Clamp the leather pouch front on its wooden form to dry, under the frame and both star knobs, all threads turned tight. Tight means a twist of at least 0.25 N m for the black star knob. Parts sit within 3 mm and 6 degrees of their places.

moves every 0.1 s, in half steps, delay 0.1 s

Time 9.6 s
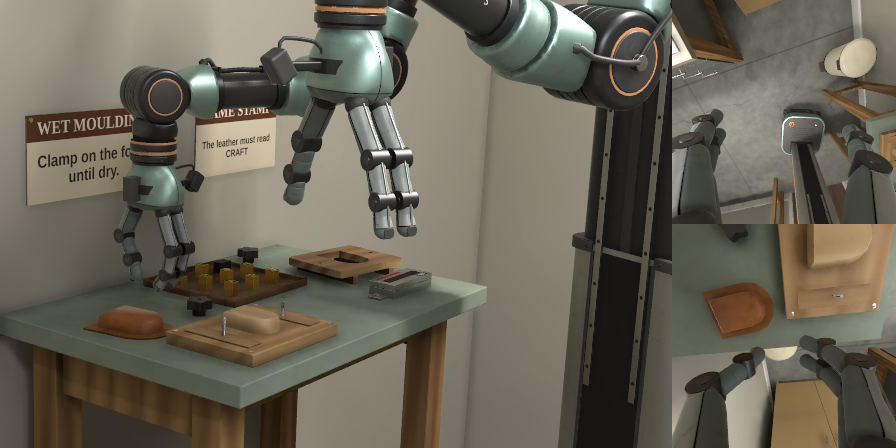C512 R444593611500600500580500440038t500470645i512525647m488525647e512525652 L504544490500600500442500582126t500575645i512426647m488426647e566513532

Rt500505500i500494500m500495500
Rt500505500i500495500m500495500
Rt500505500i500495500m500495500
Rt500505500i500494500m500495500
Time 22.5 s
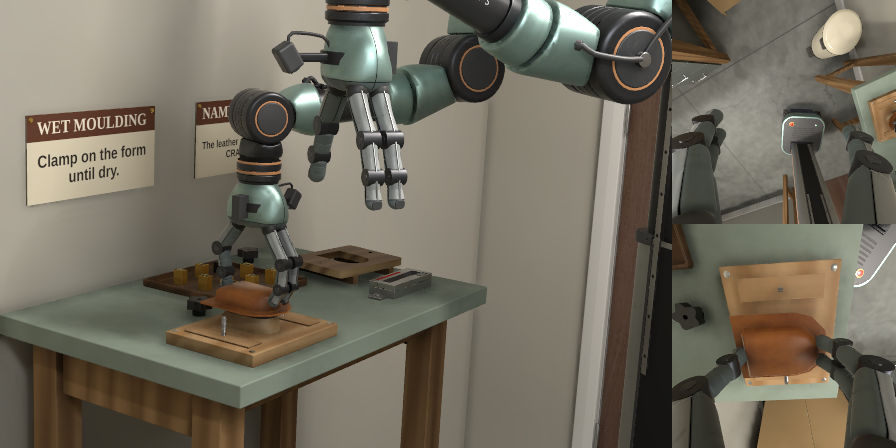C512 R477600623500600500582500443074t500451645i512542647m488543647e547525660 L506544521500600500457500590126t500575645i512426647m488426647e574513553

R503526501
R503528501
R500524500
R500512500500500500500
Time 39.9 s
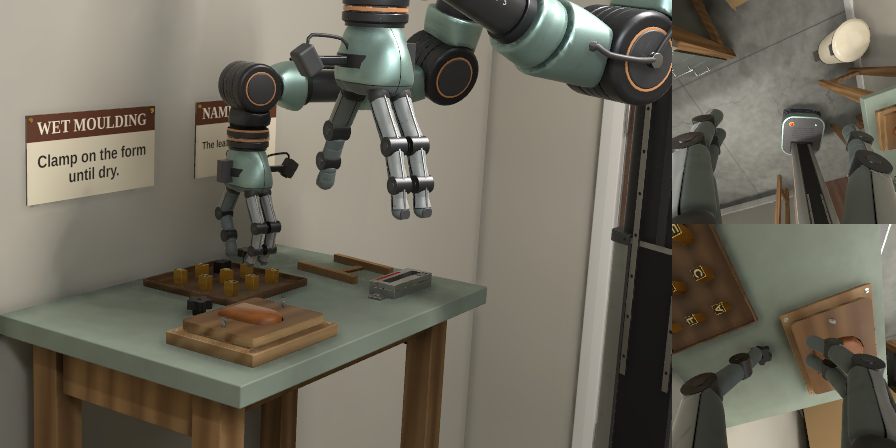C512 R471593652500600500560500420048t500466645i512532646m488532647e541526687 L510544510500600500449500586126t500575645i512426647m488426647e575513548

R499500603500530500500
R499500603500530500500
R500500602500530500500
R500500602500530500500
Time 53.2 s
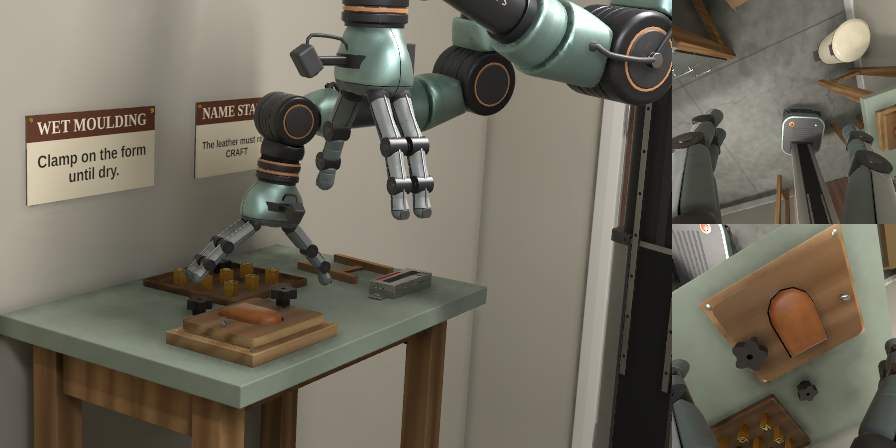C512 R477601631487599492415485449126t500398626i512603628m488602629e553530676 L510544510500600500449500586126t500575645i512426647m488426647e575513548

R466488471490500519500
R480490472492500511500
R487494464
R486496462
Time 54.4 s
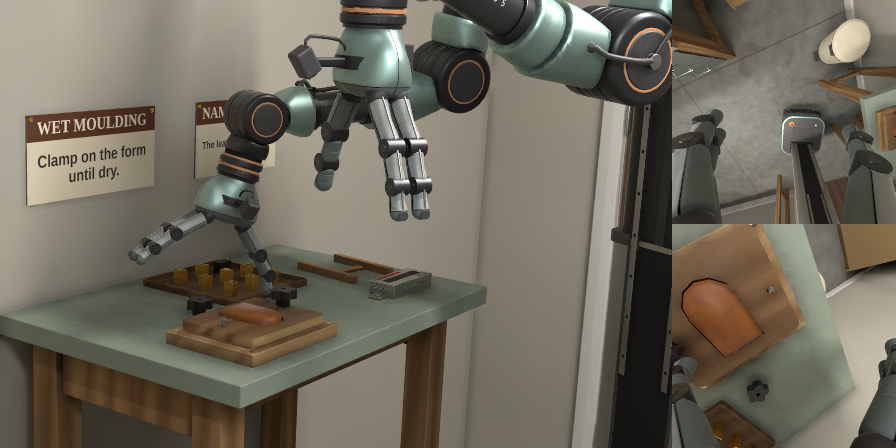C512 R460599626474595485418470452126t500404630i512603628m488602628e544529673 L509544510500600500449500586126t500575645i512426647m488426647e575513548

R550502509t500491493
R549500485t500491493
R536498465t500493494
R517498457
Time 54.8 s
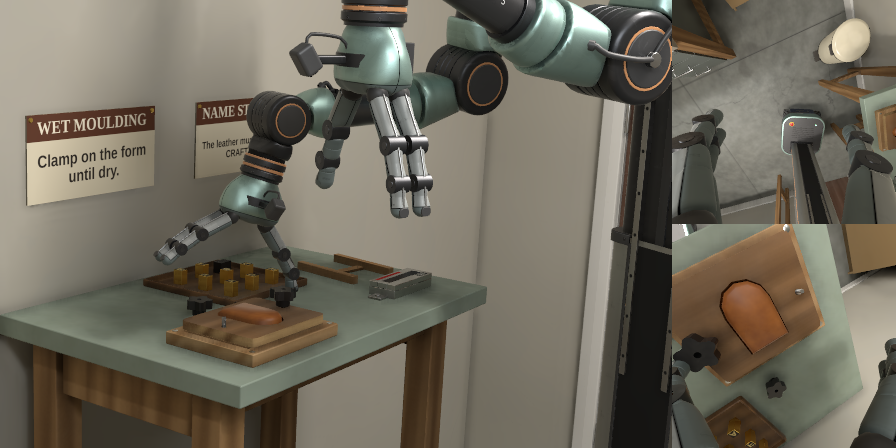C512 R469599628475596485419470450126t500399626i512603628m488602628e551529676 L510544511500600500449500586126t500575645i512426647m488426647e575513548

R492498456
R475498466
R462498484
R457498505
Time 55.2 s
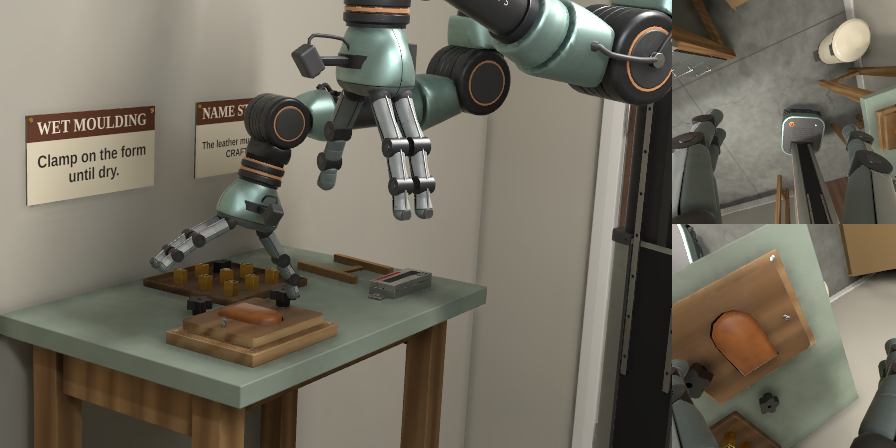C512 R467599619475596485418471451126t500397625i512603628m488602628e550529668 L510544510500600500449500586126t500575645i512426647m488426647e575512548

R462498527
R478500544
R501500552
R522502549t500493493
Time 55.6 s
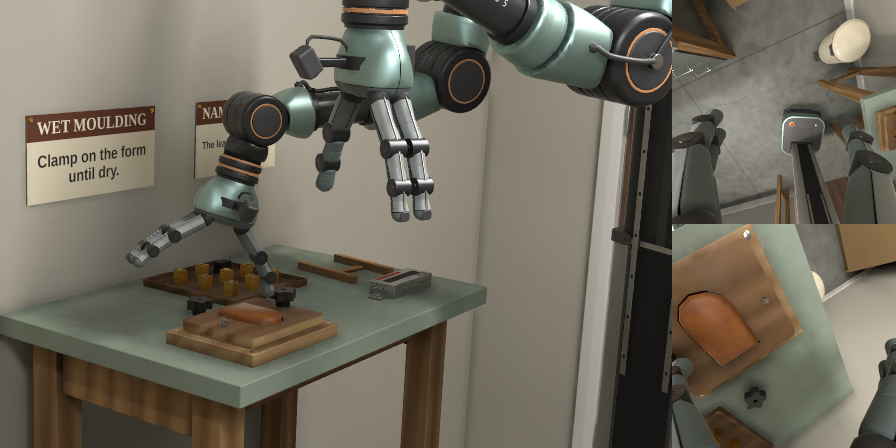C512 R460599623474595485417470453126t500401628i512603628m488602628e544528670 L510545510500600500449500586126t500575645i512426647m488426647e575513548

R541502535t500491492
R554502516t500490491
R552500488t500490491
R538500468t500491491
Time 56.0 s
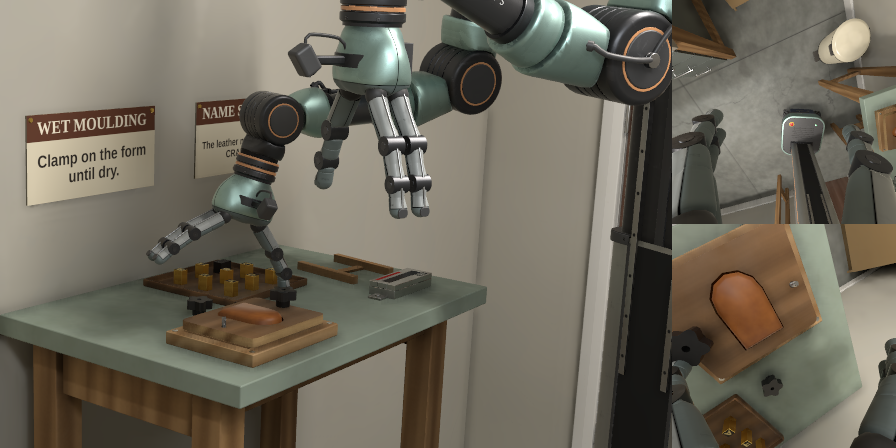C512 R467599629474595485418470450126t500399627i512603628m488602628e549529677 L509544511500600500449500586126t500575645i512426647m488426647e575513548

R517500459
R495498457
R478498464
R465498481t500495493
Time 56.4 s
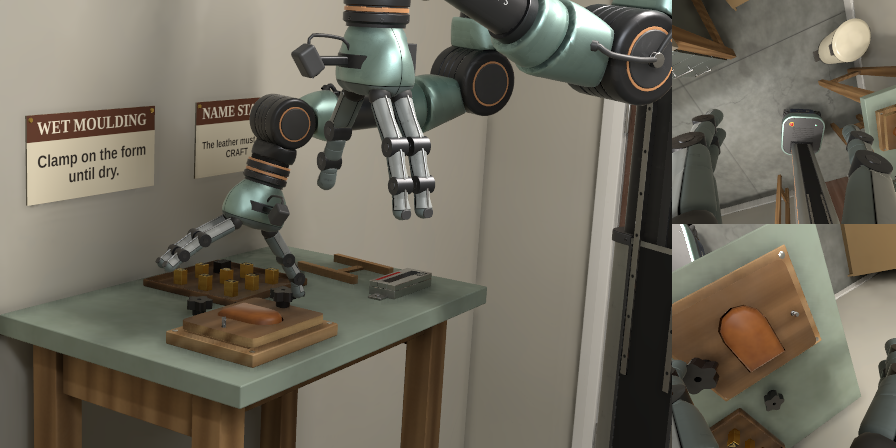C512 R469600621475596485418471451126t500397625i512603628m488602628e552530670 L510544510500600500449500586126t500575645i512426647m488426647e575512548

R458498502t500495494
R462498523
R475498543
R494500553
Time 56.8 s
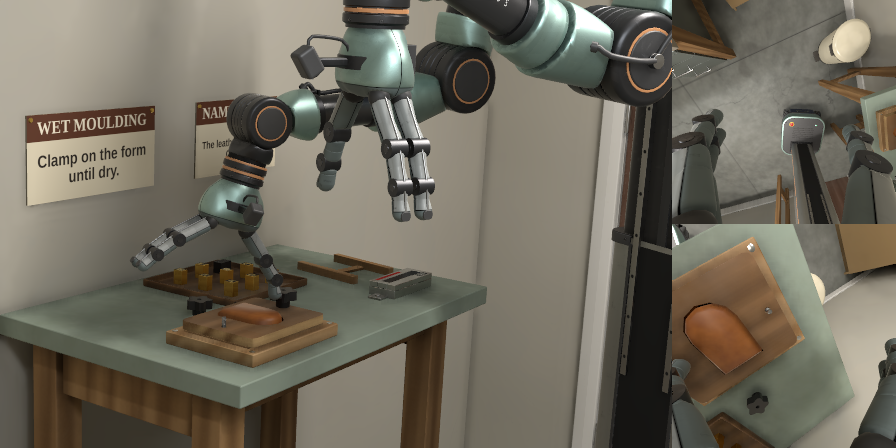C512 R461599620474595485417470453126t500399626i512603628m488602628e545529668 L510544510500600500449500586126t500575645i512426647m488426647e575512548

R519502551
R541504537t500490490
R554504521
R554500494t500489489
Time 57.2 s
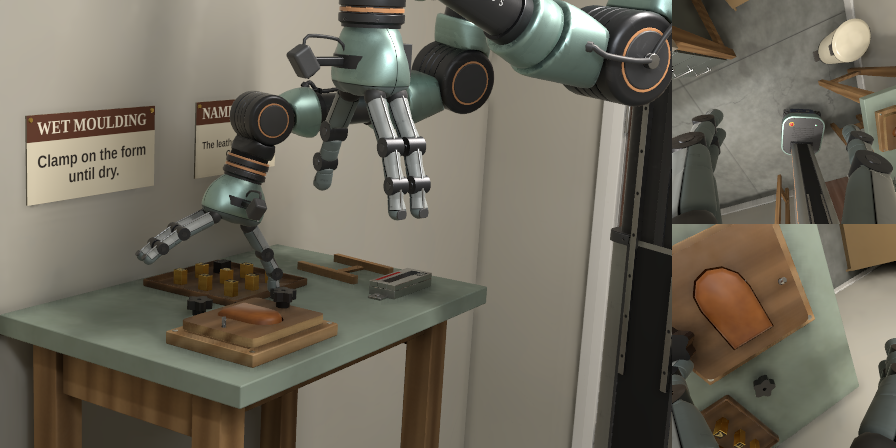C512 R463600629474596485418470451126t500400626i512603628m488602628e546529676 L509544511500600500449500586126t500575645i512426647m488426647e575513548

R541498471
R521500459t500491491
R499500455
R480500463
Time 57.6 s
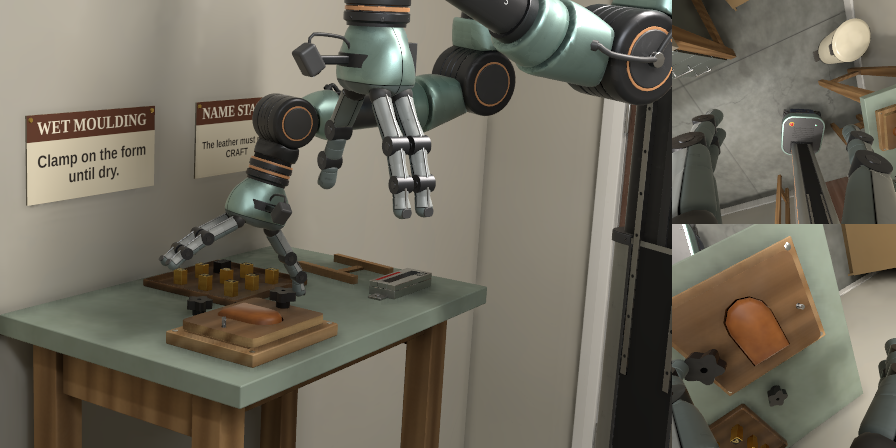C512 R470600623475596485418471450126t500398625i512603628m488602628e553530673 L510544511500600500449500586126t500575645i512426647m488426647e575512548

R465498478
R461496499
R461496521
R471498538
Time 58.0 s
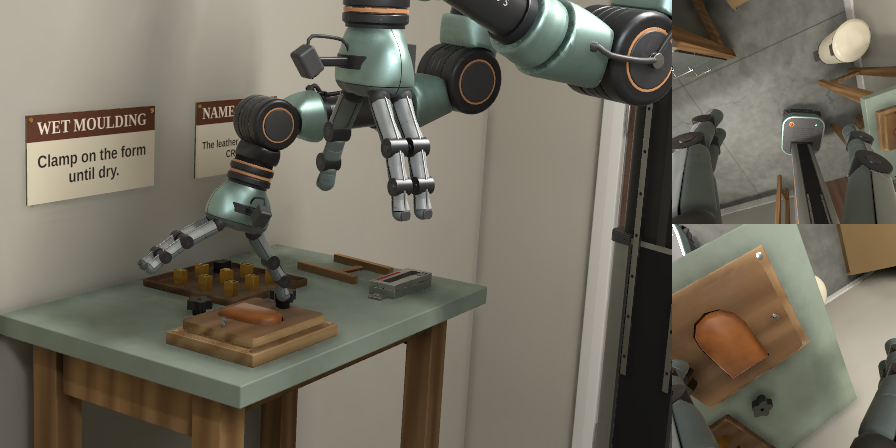C512 R465600618475596485417471452126t500397625i512603628m488602628e547529667 L510544510500600500449500586126t500575645i512426647m488426647e575512548

R492502552
R516502555
R538504545
R552506533503498496500
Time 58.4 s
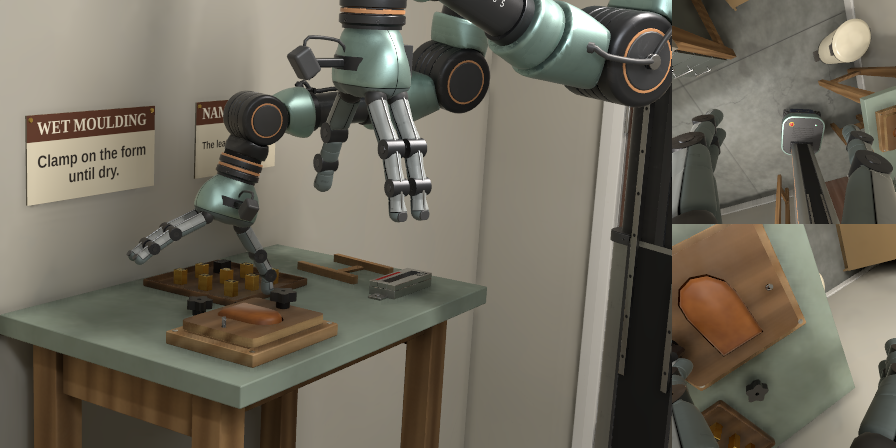C512 R460599627474595485418470452126t500400627i512603628m488602628e544529673 L509545510500600500449500586126t500575645i512426647m488426647e575513548

R552508524503500494500t500489490
R550508521507502487500
R561510520513502477500t500496496
R574508519516500471500t500500499
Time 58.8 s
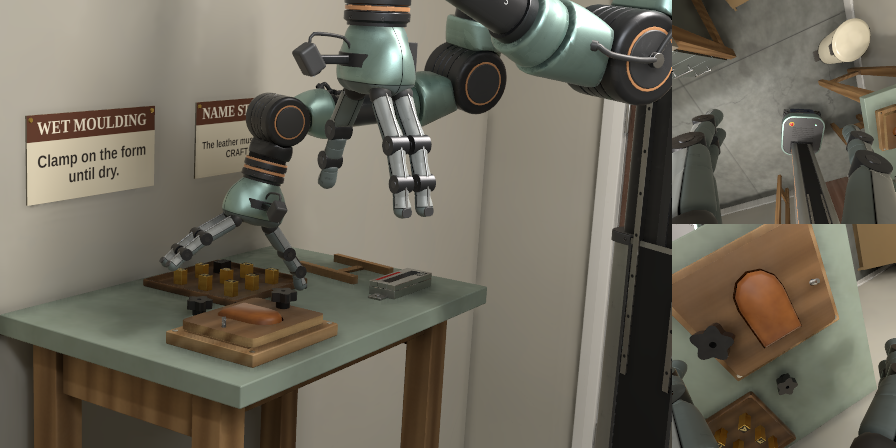C512 R472601633481598489416478450126t500396625i512603628m488602628e550529678 L510544511500600500449500586126t500575645i512426647m488426647e575513548

R580500523518500470500t500501500
R569492522514500476500t500500499
R540494510t500499499
hold
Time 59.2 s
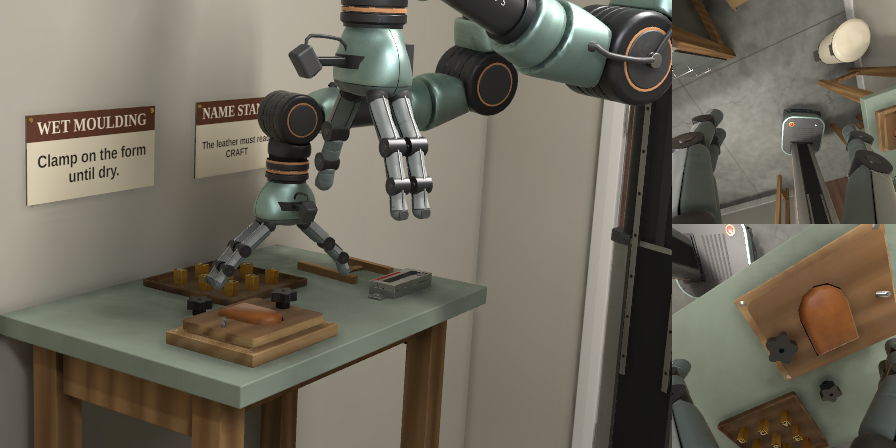C512 R487601637499600500414499449126t500399626i512603628m488602628e555530677 L510544510500600500449500586126t500575645i512426647m488426647e575512548

R503498501502500499500
hold
hold
hold
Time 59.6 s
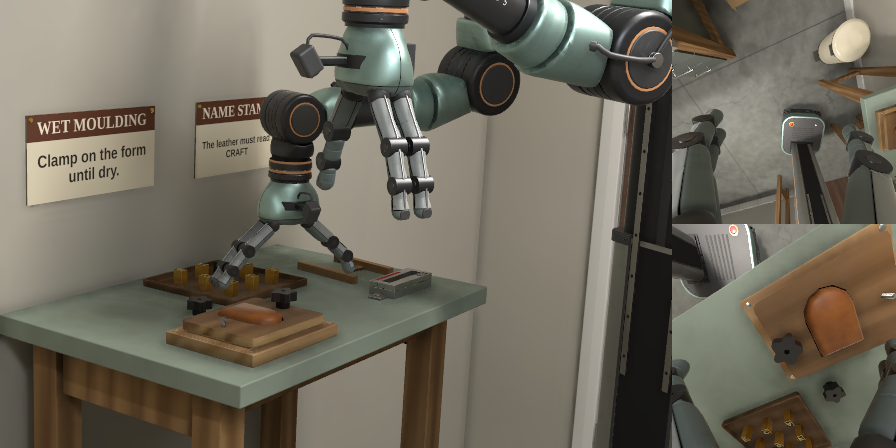C512 R487601637500600501414500449126t500398626i512603628m488602628e555530677 L510544510500600500449500586126t500575645i512426647m488426647e575512548

Rt500506506i500497503m500497503
Rt500511511i500488510m500487510
Rt500517514i500483512m500483512
Rt500515511i500483512m500483512
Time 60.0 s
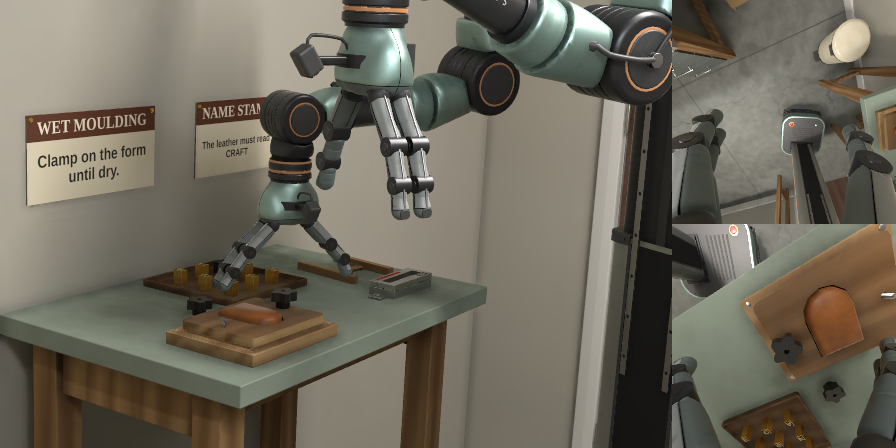C512 R487601637500600501414500449126t500405633i512597633m488596634e555530677 L510544510500600500449500586126t500575645i512426647m488426647e575513548

Rt500517511i500482510m500482510
Rt500523512i500481509m500481509
Rt500524510i500481508m500481508
Rt500519507i500481506m500480506
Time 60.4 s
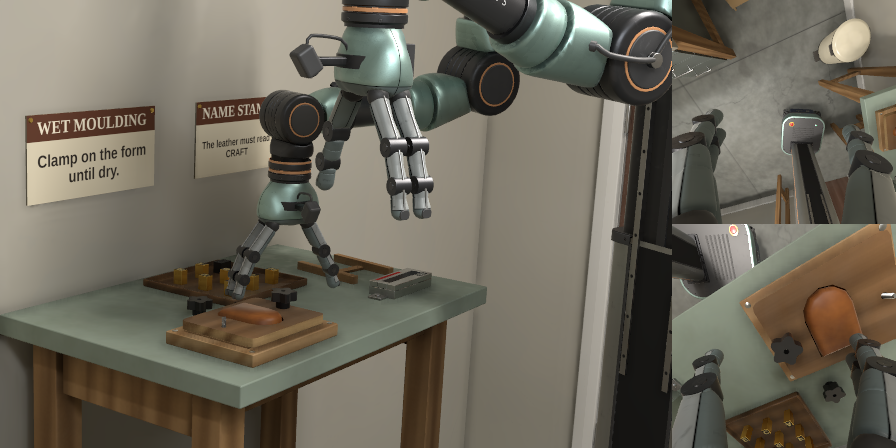C512 R487601637500600501414500449126t500427647i512575646m488575646e555530677 L510544510500600500449500586126t500575645i512426647m488426647e575513548

Ri500480505m500480505
Rt500508502i500480504m500480504
Rt500507501i500480502m500480502
Rt500508501i500483501m500483501
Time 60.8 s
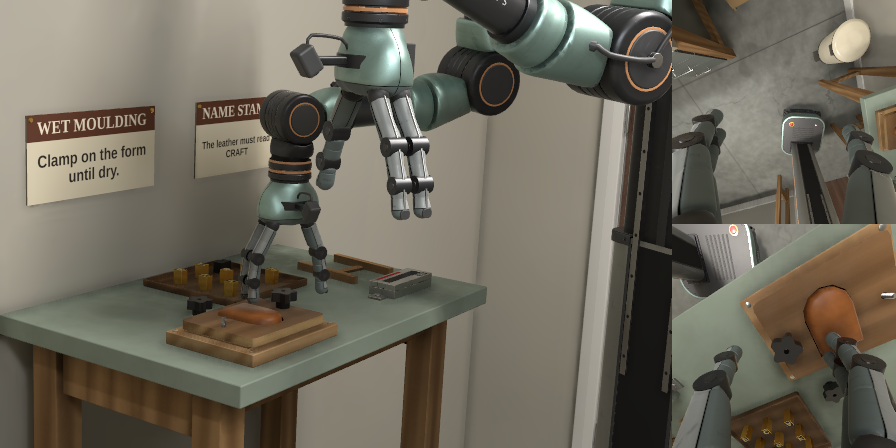C512 R487601637500600501414500449092t500443652i512552652m488552652e555530677 L510544510500600500449500586126t500575645i512426647m488426647e575513548

Rt500507501i500487500m500488500
Rt500508500i500489499m500491499
Rt500508499i500492498m500493498
R501500502t500508499i500493498m500494498
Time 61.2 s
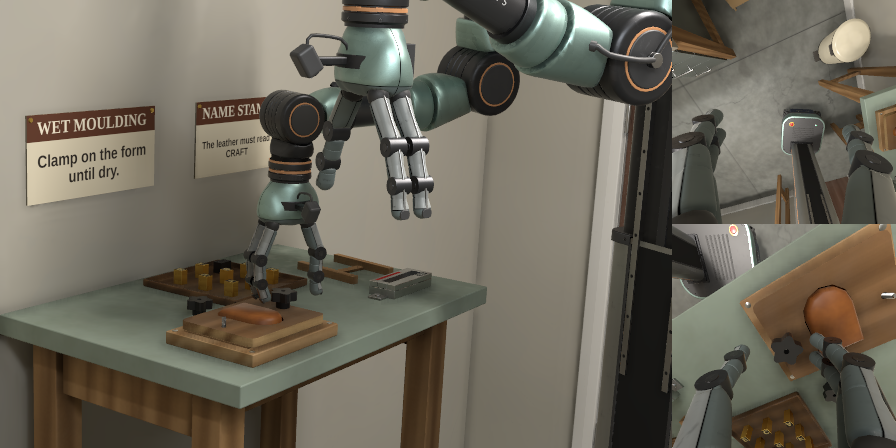C512 R487601637500600501414500449067t500452653i512536652m488536652e555530677 L510544510500600500449500586126t500575645i512426647m488426647e575513548

R501502502t500510499i500494498m500494498
R502508499t500511498i500494498m500494498
R502512499t500511497i500494497m500494497
Rt500509497i500494497m500494497
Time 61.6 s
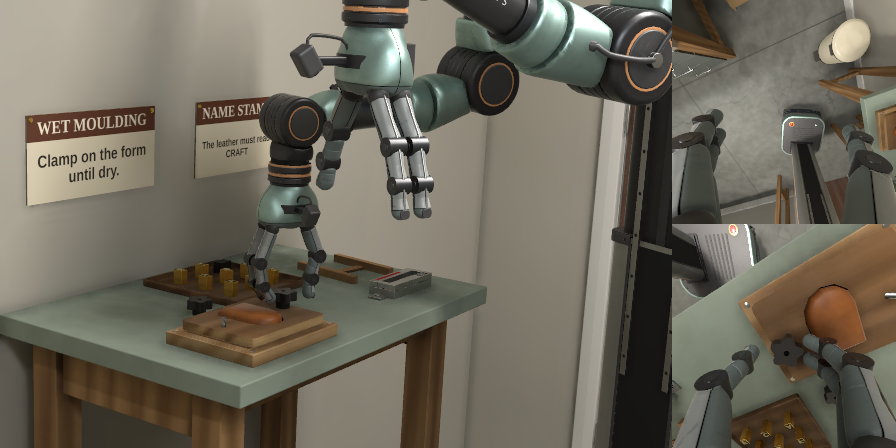C512 R487603637500600501414501449047t500464651i512528650m488529650e555530676 L510544510500600500449500586126t500575645i512426647m488426647e575513548

Rt500509496m500495497
Rt500509496
R503500501
Rt500510498i500495499m500496500
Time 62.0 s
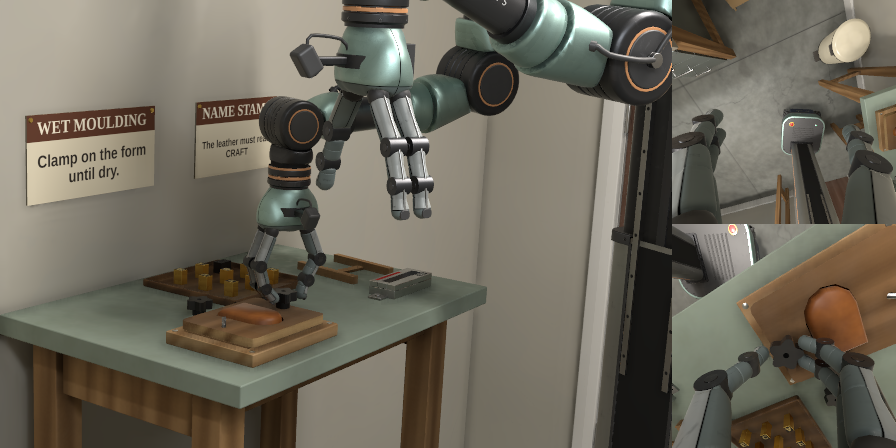C512 R487603637500600501414500449030t500476647i512524647m488523646e555530676 L510544510500600500449500586126t500575645i512426647m488426647e575513548

Rt500507499i500494499m500495500
Rt500506500i500494500
Rt500500499i500495500m500501500
R501498502i500494500m500501500
Rt500500499i500493499
Ri500492499
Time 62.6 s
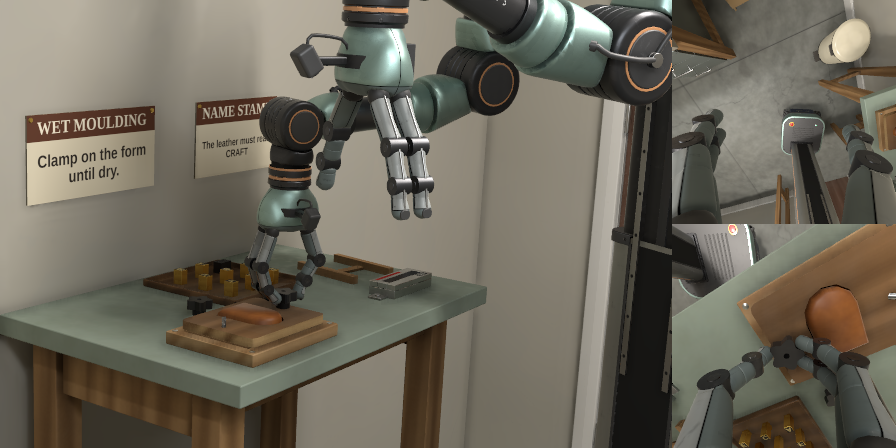C512 R487603637500600501414500449025t500479646i512520648m488522647e555530676 L510544510500600500449500586126t500575645i512426647m488426647e575513548

Rt500501500i500492499
Ri500492499
Ri500491499
hold
Ri500490498
Ri500489498
hold
Ri500493497m500499499
Rt500512495i500487494m500492497
Rt500522491i500479491m500484495
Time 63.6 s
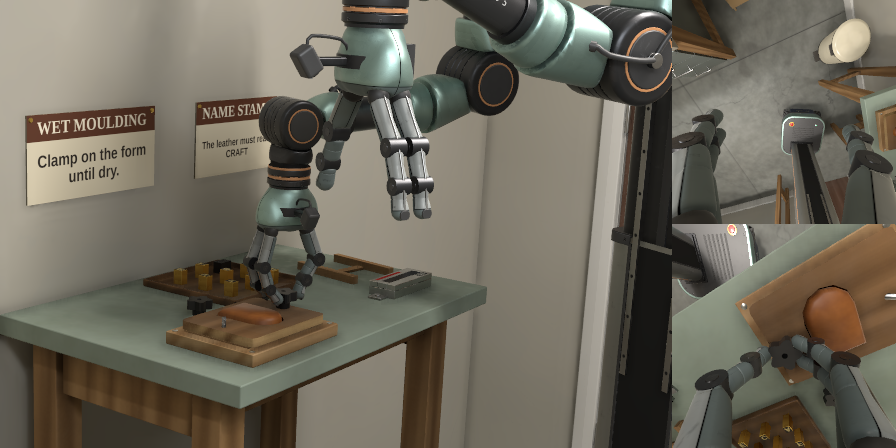C512 R487603637500600500414500449024t500478646i512516649m488521646e555530676 L510544510500600500449500586126t500575645i512426647m488426647e575513548

Rt500528486i500473487m500480492
Rt500527487m500482493
R504498503500502500500t500526488
R504498503500512500500i500473487m500483494
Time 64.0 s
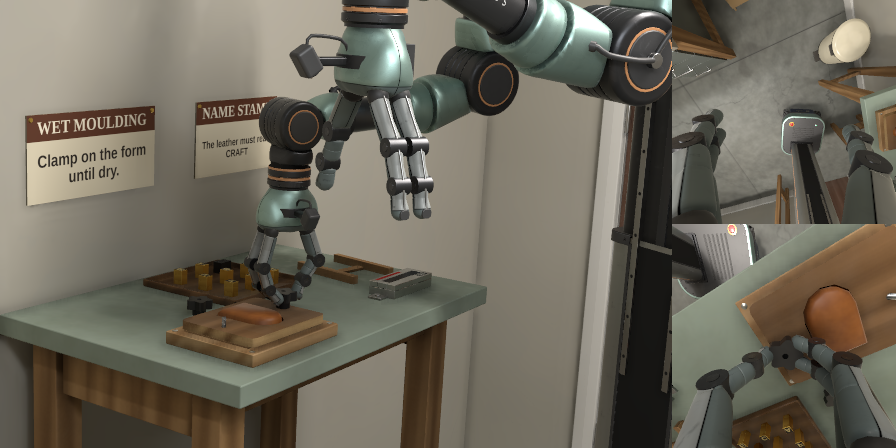C512 R487604637500600500414500449019t500481645i512516648m488518645e555530676 L510544510500600500449500586126t500575645i512426647m488426647e575513548

R504498503500548500500
R504498503502584499500
R504498503501602497500
R504498503499602498500
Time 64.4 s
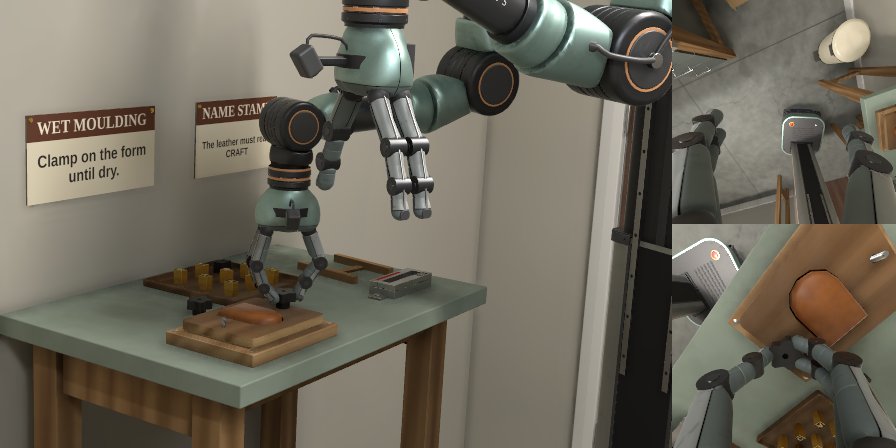C512 R487604637500600501401500489019t500481645i512516648m488518646e555530676 L510544510500600500449500586126t500575645i512426647m488426647e575513548

R504498503500606500500
R504498503502602499500
R504498503502590499500
R504498503500576500500
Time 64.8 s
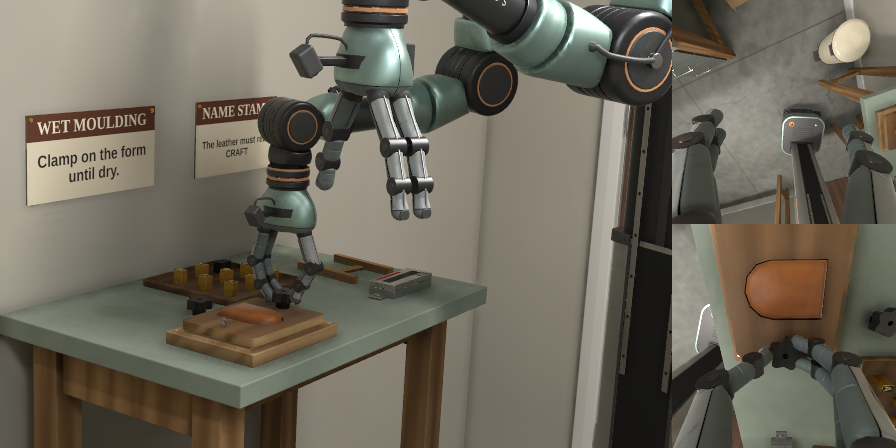C512 R487604636500600500420500560020t500480645i512516648m488518646e555530676 L510544510500600500449500586126t500575645i512426647m488426647e575513548

R504498503499556498500
R505498504499542498500
R506498503500526500500i500474488m500482493
hold
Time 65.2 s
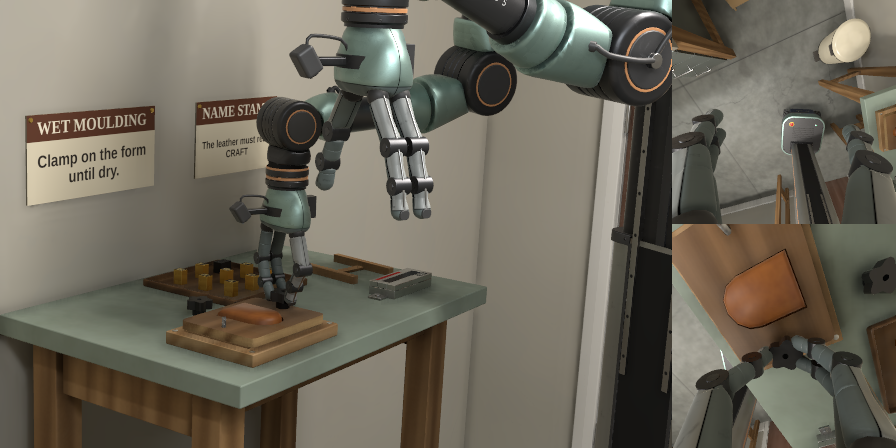C512 R487604636500600500446500584020t500480645i512515648m488518646e554530676 L510544510500600500449500586126t500575645i512426647m488426647e575513548

hold
Rt500520491i500480492m500486495
R506498503499504498500t500507498i500493498m500495499
Rt500499500i500501500m500501500
R506498503502502499500t500498500i500502500m500502500
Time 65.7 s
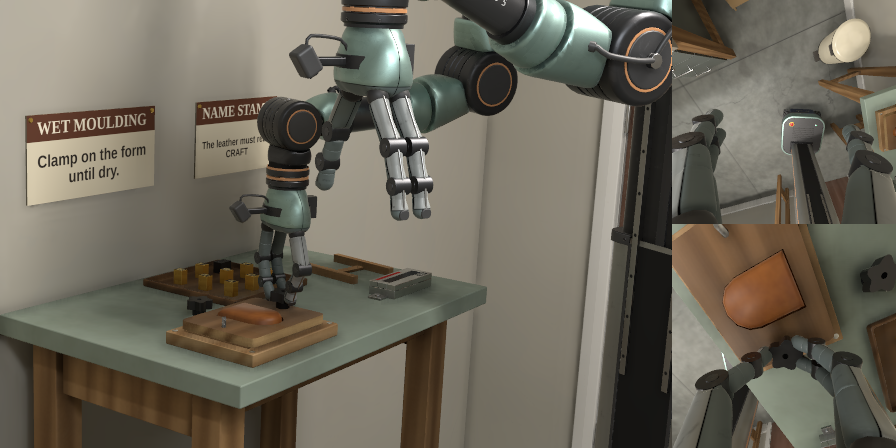C512 R487603636500600500446500584021t500479646i512516648m488519646e555530676 L510544510500600500449500586126t500575645i512426647m488426647e575513548

Rt500497500i500503500m500503500
R506496503t500497500i500505500m500504500
R506494503t500488499i500518498m500513500
R506488503t500488499i500520497
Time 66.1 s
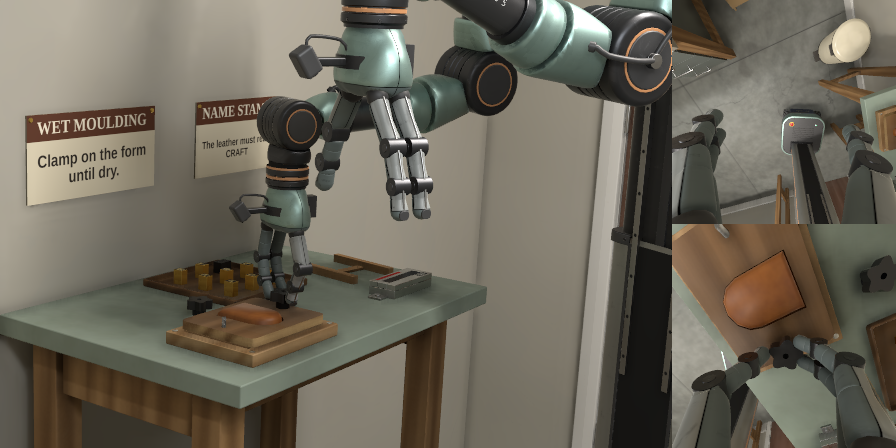C512 R487603636500600500446500584029t500475646i512520648m488523646e554530676 L510544510500600500449500586126t500575645i512426647m488426647e575513548

R505470504500498500500t500493500i500519497m500508501
R496454505500492500500i500507499m500503500
R478460510500468500500i500499500
R461476516500442500500i500495501
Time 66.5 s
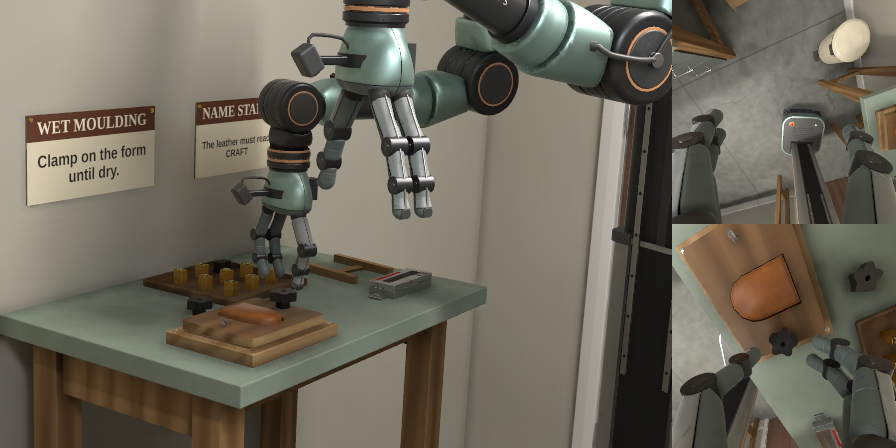C512 R486596637500600501441500581052t500466646i512538646m488533647e555530677 L510544511500600500449500586126t500575645i512426647m488426647e575513548

R450488520499426498500
R447494524499422498500
R448496526500422500500
R450498525499420503500i500499500
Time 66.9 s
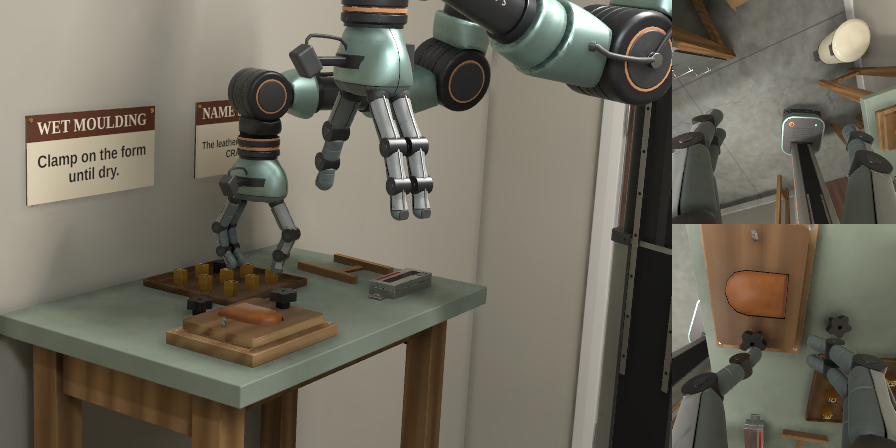C512 R475594642501600501408501538050t500466646i512533647m488533646e545528681 L509544510500600500449500586126t500575645i512426647m488426647e575512548

R450498525499418503500
R452498524500422500500
R451500522500424500500
R453504523500426500500
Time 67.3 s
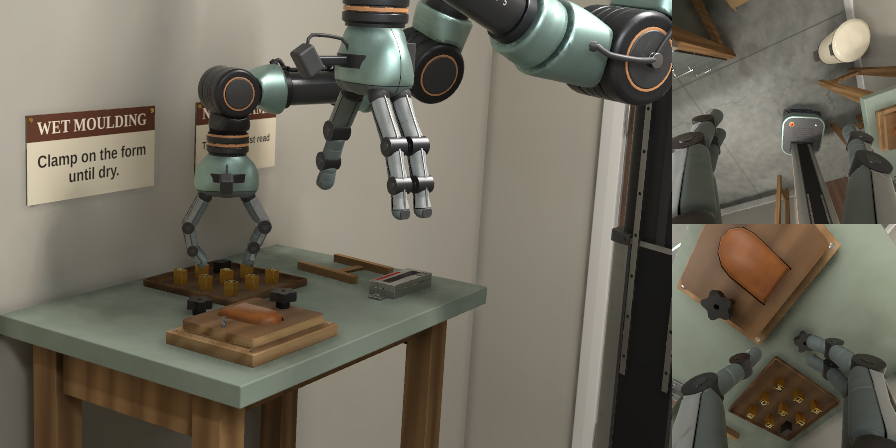C512 R463594647500600500402500478049t500466646i512533647m488533646e535525683 L510544510500600500449500586126t500575645i512426647m488426647e575513548

R466520516500442500500
R477538512501462502500
R493544504501482502500
R500538500
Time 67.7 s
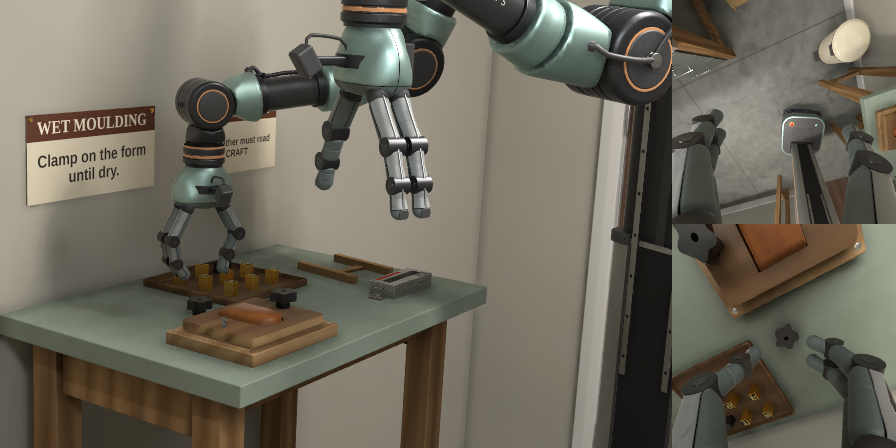C512 R456601651500600501417501444049t500466646i512533647m488533646e528523681 L509544510500600500449500586126t500575645i512426647m488426647e575513548

R503520501
R503506501
hold
hold
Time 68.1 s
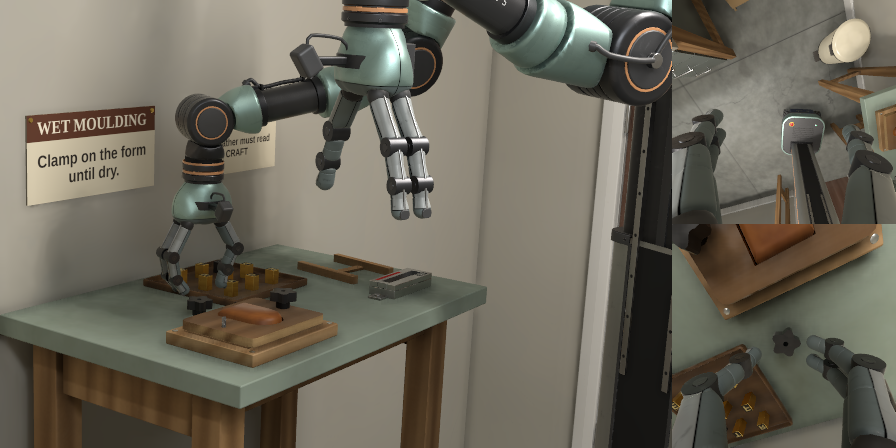C512 R456605651500600501418500443049t500466646i512533647m488533646e527523679 L510544510500600500449500586126t500575645i512426647m488426647e575513548

hold
hold
hold
R502496499
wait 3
R504510498t500505500i500495500m500495500
R504524498
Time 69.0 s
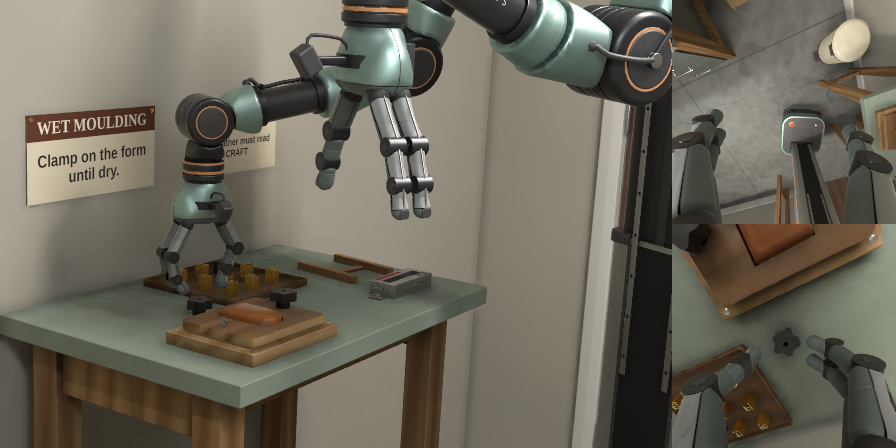C512 R456605650500600501418500443049t500466646i512533647m488533646e527523679 L510544510500600500449500586126t500575645i512426647m488426647e575513548

R504528498t500505500i500495500
R504524500500502500500t500505500i500495500m500495500
R503514501t500506500i500495500m500495500
Ri500495500
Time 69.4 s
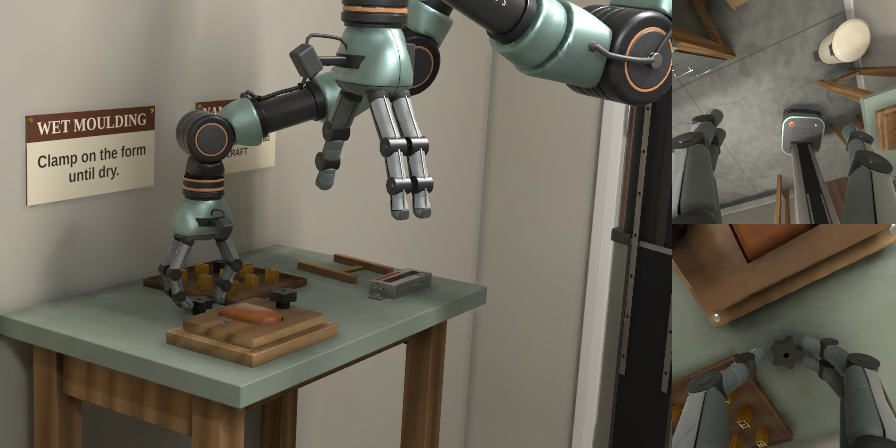C512 R456611650500600501417501444037t500473646i512527647m488527646e526523676 L510544510500600500449500586126t500575645i512426647m488426647e575513548

Rt500505500i500495500m500496500
Rt500505500i500495500m500496500
Rt500505500i500495500m500496500
Rt500505500i500495500m500496500
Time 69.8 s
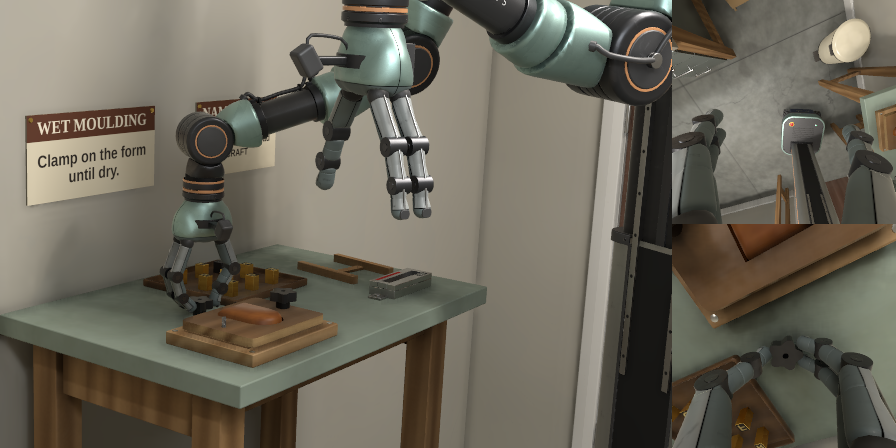C512 R456611650500600501417501444026t500479646i512521647m488522646e525522676 L510544510500600500449500586126t500575645i512426647m488426647e575513548

Rt500501500i500495500m500501500
Rt500506498i500496499m500496499
Rt500516493i500489496m500489496
Rt500520491i500486494m500485495
hold
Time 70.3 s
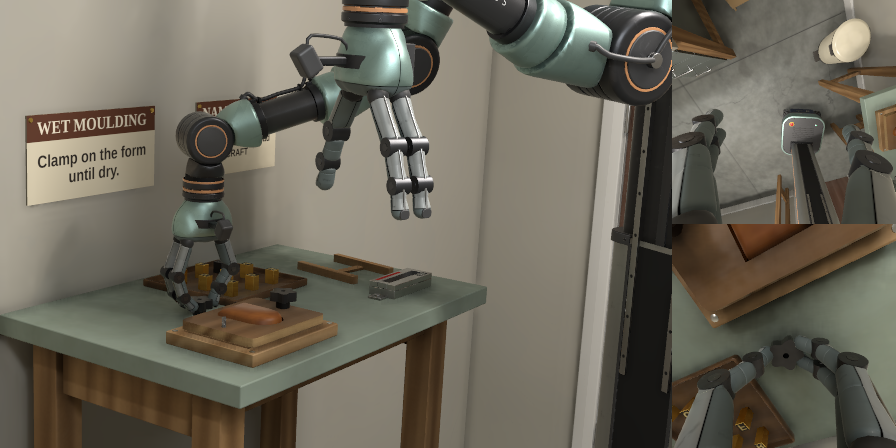C512 R456611650500600501417501444021t500481645i512519647m488520646e525522676 L510544510500600500449500586126t500575645i512426647m488426647e575513548

R503494501i500485494m500486496
R503490501
R503482501m500487496
R502466499
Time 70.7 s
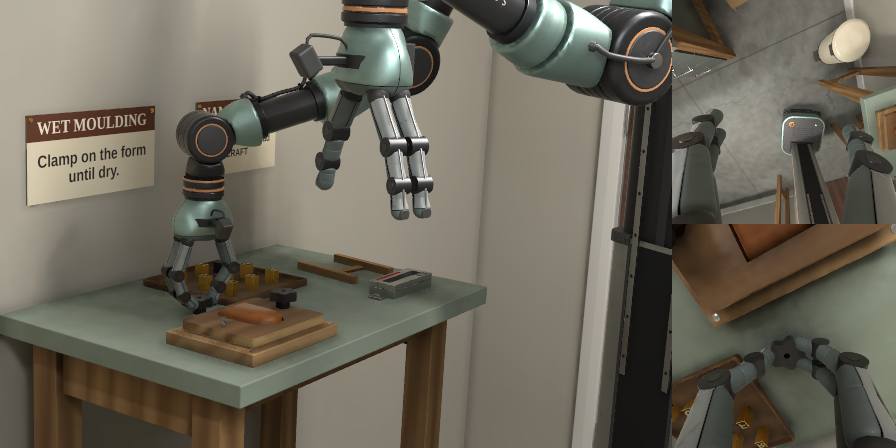C512 R456611650500600501417501444019t500483645i512518646m488519646e526523676 L510544510500600500449500586126t500575645i512426647m488426647e575513548

R504448498500498500500
R505434493500488500500
R508428482500476500500
R513450466500454500500t500520491i500483493m500485494
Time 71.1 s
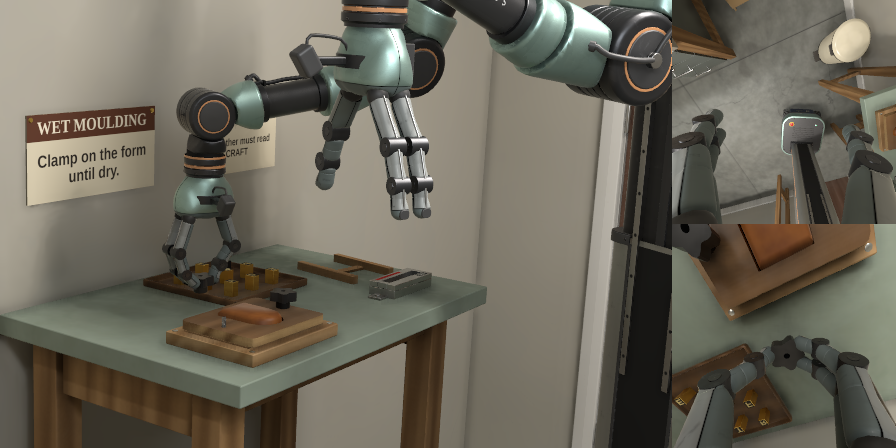C512 R457601650500600501419500441019t500483645i512518646m488519646e528523680 L510544510500600500449500586126t500575645i512426647m488426647e575513548

R516478450500434500500t500522490i500481493m500483494
R517492443500426500500t500523489i500480492m500482493
R517498443500424500500t500525488i500479491m500481493
R520500444500424500500
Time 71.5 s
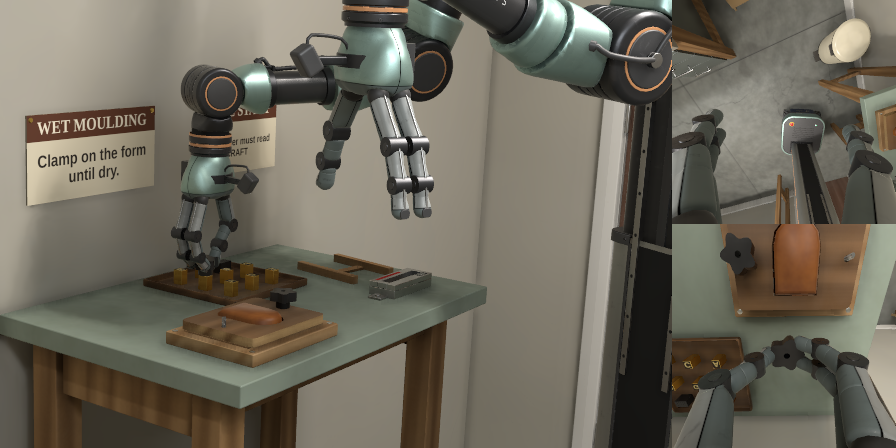C512 R459594640499600501453500412019t500483645i512518646m488519646e531525675 L510544510500600500449500586126t500575645i512426647m488426647e575513548

R521498446500424500500
R521496446500424500500
R520498444500422500500
R518498445500422500500
